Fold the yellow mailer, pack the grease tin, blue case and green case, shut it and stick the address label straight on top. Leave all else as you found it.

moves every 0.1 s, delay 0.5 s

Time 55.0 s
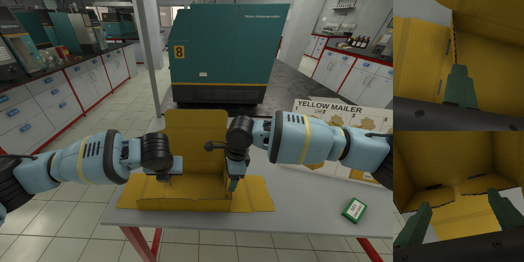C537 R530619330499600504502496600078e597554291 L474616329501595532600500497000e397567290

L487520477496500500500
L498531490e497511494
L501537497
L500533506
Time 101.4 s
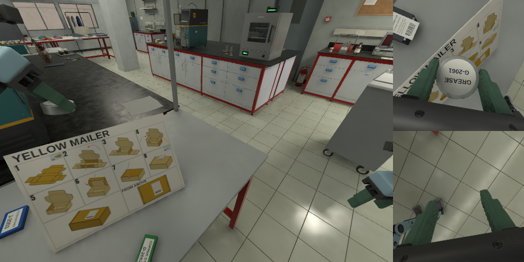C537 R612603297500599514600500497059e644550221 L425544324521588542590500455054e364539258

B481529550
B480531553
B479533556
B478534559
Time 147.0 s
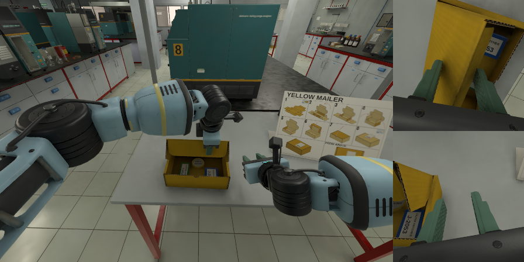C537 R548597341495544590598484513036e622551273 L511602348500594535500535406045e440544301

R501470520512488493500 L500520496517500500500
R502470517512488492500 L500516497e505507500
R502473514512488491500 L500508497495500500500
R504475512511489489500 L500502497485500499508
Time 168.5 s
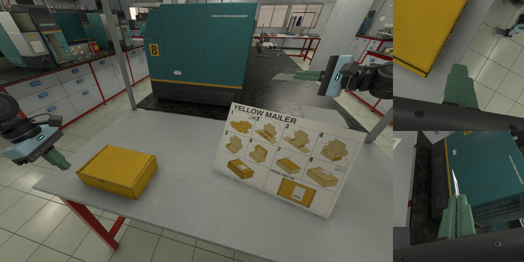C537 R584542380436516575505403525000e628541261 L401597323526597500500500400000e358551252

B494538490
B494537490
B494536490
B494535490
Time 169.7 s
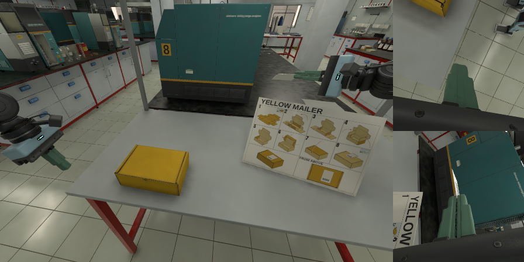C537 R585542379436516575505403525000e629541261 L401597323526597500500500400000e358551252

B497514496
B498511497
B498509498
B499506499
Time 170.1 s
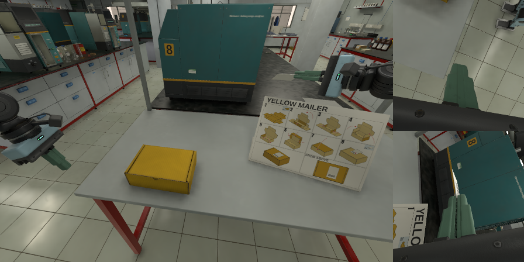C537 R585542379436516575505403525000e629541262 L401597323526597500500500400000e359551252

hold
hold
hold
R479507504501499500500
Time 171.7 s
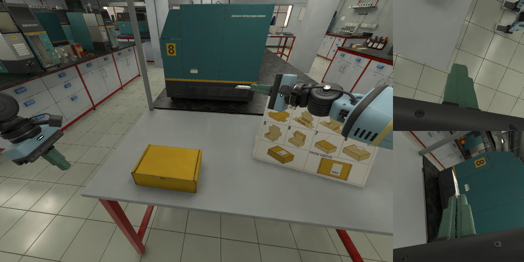C537 R545556382433511573506402520000e619549275 L401597323526597500500500400000e360551251

R456524480498500500500 L502501503
R457524477497500500500 L513504517500502500500
R458523475497500500500 L525507532500504500500
R460525474497500500500 L532509540500506500500
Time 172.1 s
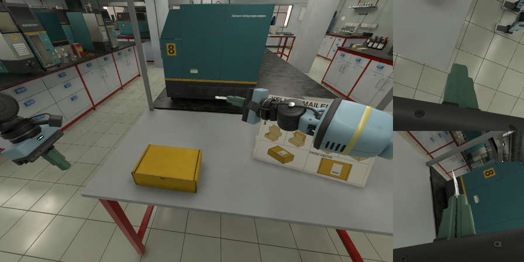C537 R524567377432509573509403521000e612552281 L401597323526597500500500400000e360551251

R462524472497500499500 L532509541500506500500
R463523468496500499500 L532509541501505500500
R464522465496500499500e476501510 L531508540501505500500e536500540
R467522462495500498500 L531509540501505500500
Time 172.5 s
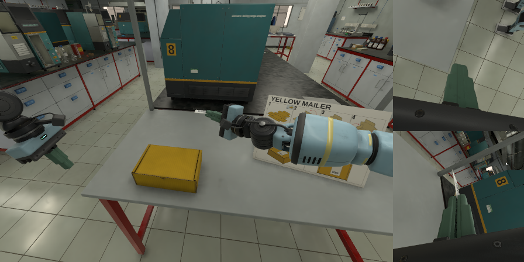C537 R505577368432511572509403524000e604553287 L405598328526597499498500400000e364552260

R471518464496500497500 L529508538501505500500
R483513477497500498500 L519506523
hold
L499499501
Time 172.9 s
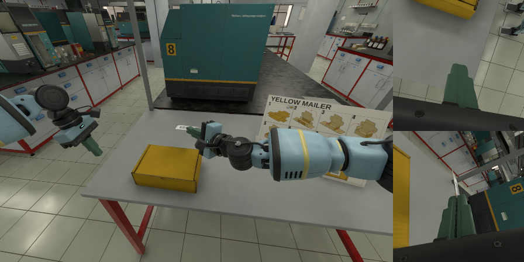C537 R489588355432516572508405529000e594555291 L419602346526596497490500401000e378553278

R500499500
hold
hold
hold
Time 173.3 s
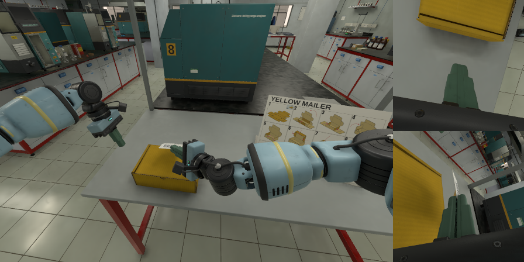C537 R479594343433522571505406534000e587556293 L429605358526596495484500401000e390554287

R500515499500501500500 L520500504
R500529499500502500500 L541500508
R501530499e496522499 L552501509
R501521500e497514499 L551501508e531497516
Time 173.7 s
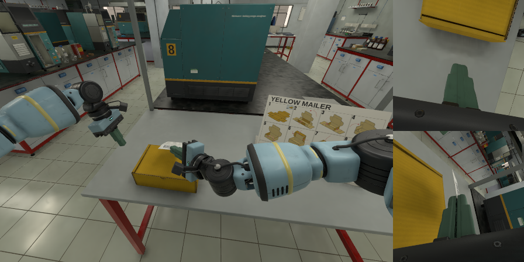C537 R479594343433522571505406534000e588556293 L429605358526597496484500401000e390554287

R499516497 L550501506e532496515
R498512494 L550501504500500500500
R499514493 L550503500
R500513495 L549502497
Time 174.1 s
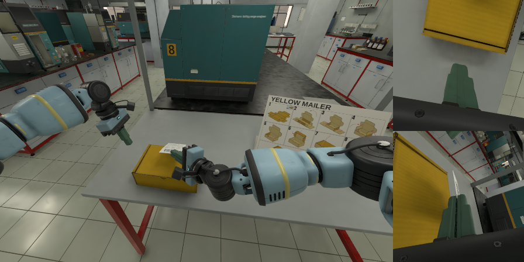C537 R479602343434522572506406534000e587563293 L440605360526596496484500401000e398554292

R500509498 L540506496
L531510496
L522516496
L516518497
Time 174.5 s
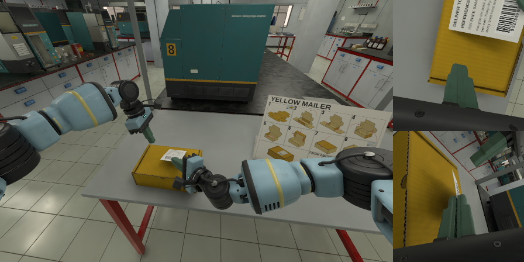C537 R479609341434521572506406534000e586568292 L462605362526597496484500401000e412554298

L509518499500500500500e506505501
L502516500
L499513501
L498512500
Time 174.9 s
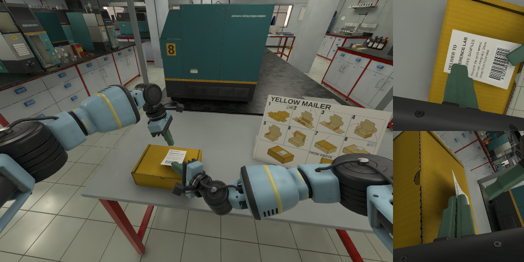C537 R478612341434521572506406534000e585570292 L478609361526597496484500401000e421556300

L500507500
hold
L500500500
R500500499
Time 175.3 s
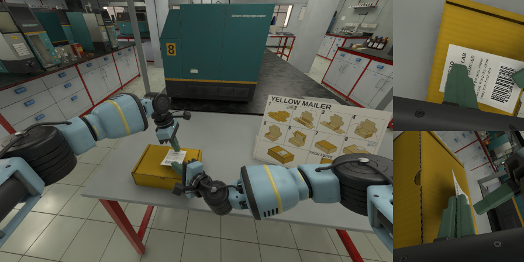C537 R478612340434522572506406534000e585570292 L481616360526597496484500401000e422559300

hold
hold
hold
L500503500
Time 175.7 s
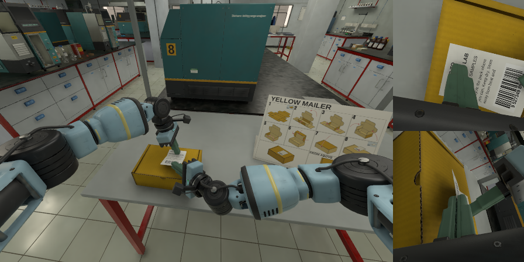C537 R478611340434521572506406534000e586570292 L481618360526597496484500401000e422560300

L500505500
R500500500 L500505500
hold
hold
R500500500500500500512
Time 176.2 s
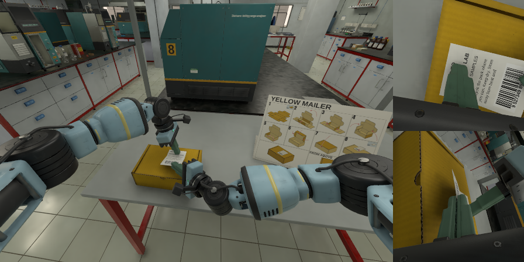C537 R478611340434522572506406534000e586570292 L481618360526597496484500401000e422560300

hold
hold
hold
R500498498
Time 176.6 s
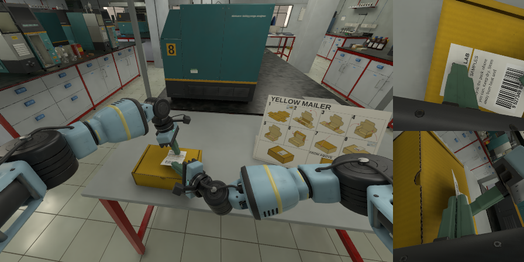C537 R479612341434522572506406534000e585570292 L481619360526597496484500401000e422560300

R499495491
R497494485
R496496482e498497501
R496492480500500500512e497494502
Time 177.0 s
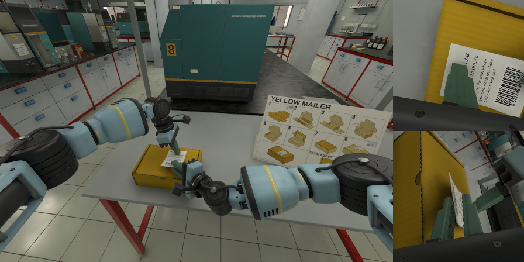C537 R478612340434522572506406534012e586570292 L481619360526597496484500401000e422560300

R496483477e498490503
R507479479500500500520e509487500
R527482485e528486493
R541484490500500500512e542486487 L500500499
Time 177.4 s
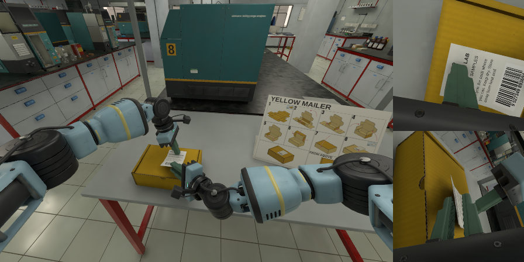C537 R478610335434522572506406534012e585570292 L481619360526597496484500401000e422560300

R545486491e545486482 L499492497
R544486490500500500511e545486478 L498488491
R543485489e544486474 L497491483
R543489489500500500510e543488471 L497505481
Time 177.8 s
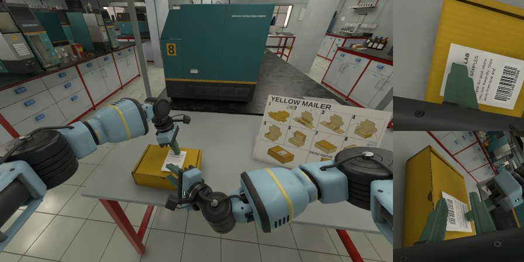C537 R480603326434522572506406534036e591564291 L481619360526596496484500401000e423560300

R544489491e544489465 L499513490
R545491492500500500511e543491460 L500515498
R546493492e541493454
R536497494e532496461 L500500499
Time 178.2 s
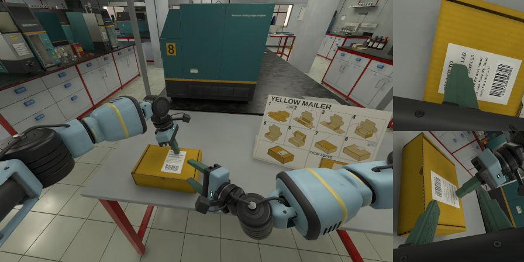C537 R499597321434522572506406534059e610558282 L481616357526597496484500401000e417559299

R517499498e514498481 L500492497
L498488491
L496491482
L496504481
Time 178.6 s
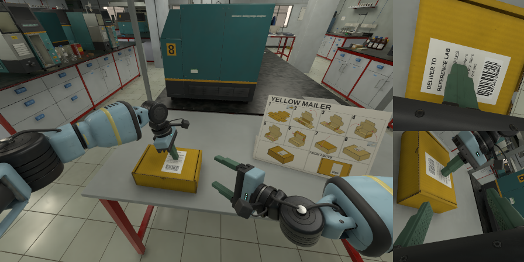C537 R518592317434522572506406534080e629554265 L480619354526597496484500401000e415561298

L499514490
L500515498
L500508501
L500500499
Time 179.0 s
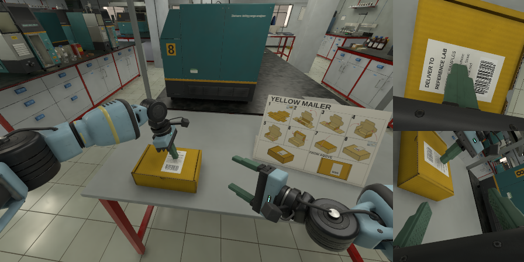C537 R525591316434522572506406534080e632554259 L480616350526597496484500401000e410559297

L499492497
L498488491
L497492481e485493495
L497504480
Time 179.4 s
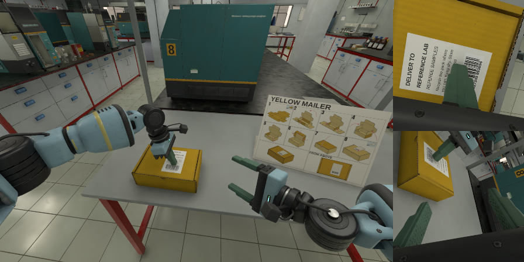C537 R525591316434522572506406534080e632554260 L479619347526597496484500401000e409561296

L498513490
L500515498
L501508501
L502494500
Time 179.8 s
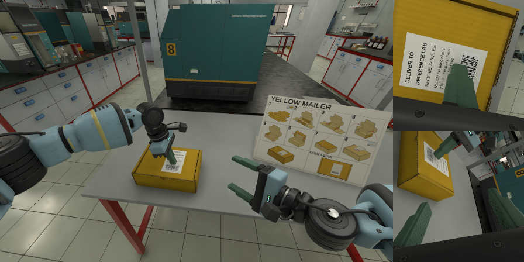C537 R525592316434522572506406534080e632554260 L478616343526597496484500401000e405559295

L504473500
L499458501500500500524
L486459500
L470469499500500500540e479483491
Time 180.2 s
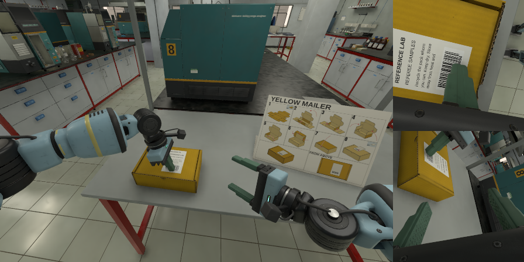C537 R525591316434522572506406534080e632554260 L478619339526597496484500401000e403561294

L457477500500500500528e471486485
L450485500500500500528e469492482
L448488500e470496481
L447492500499500500513e472498480
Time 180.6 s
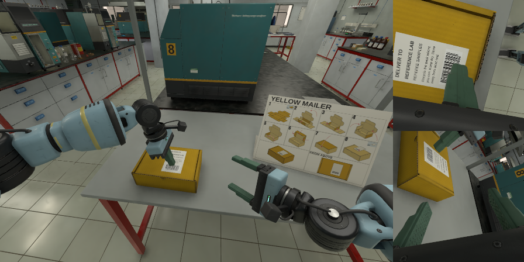C537 R525591316434522572506406534080e632554260 L477607339525597496484500401008e401555293

L447494500e474498479
L447496500500500500510e476499479
L447498500e478500479
L459500500
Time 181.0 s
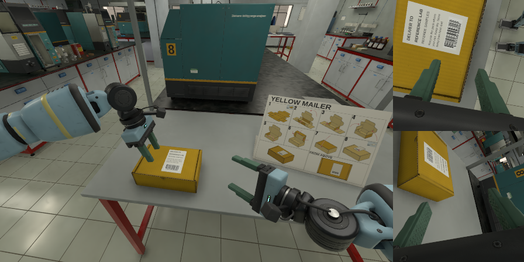C537 R525591316434522572506406534080e632554260 L458598339526597497485501401058e388551286

L481500500
L497501500
hold
hold
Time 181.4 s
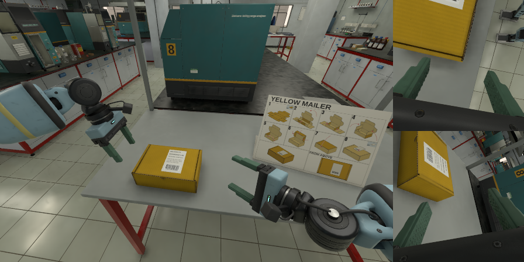C537 R525591316434522572506406534080e632554260 L435596340526597496485500401080e377550277

L499500500
hold
hold
hold
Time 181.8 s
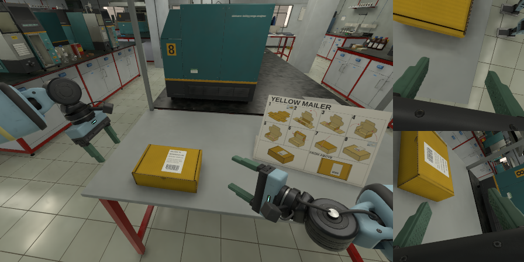C537 R525592316434522572506406534080e632554260 L427596340526597496484500401080e376550275

hold
hold
hold
hold
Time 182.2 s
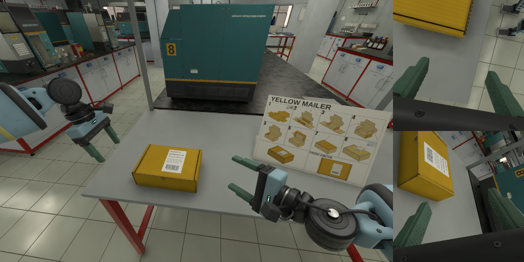C537 R525591316434522572506406534080e632554260 L427596340526597496485500401080e376550275

hold
hold
hold
hold
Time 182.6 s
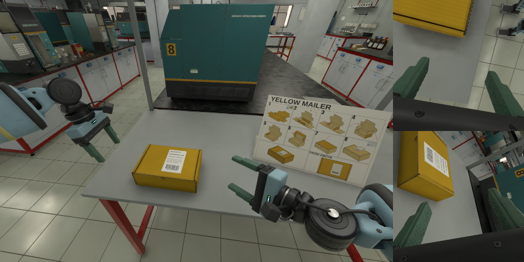C537 R525591316434522572506406534080e632554260 L427596340526597496485500401080e376550275

hold
hold
hold
hold
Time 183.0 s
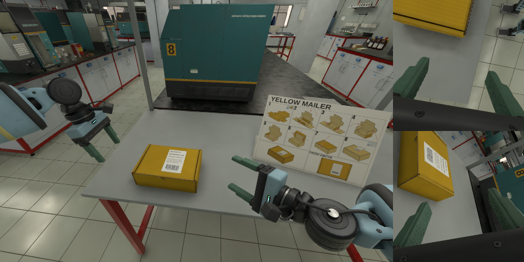C537 R525592316434522572506406534080e632554260 L427596340526597496485500401080e376550275

done
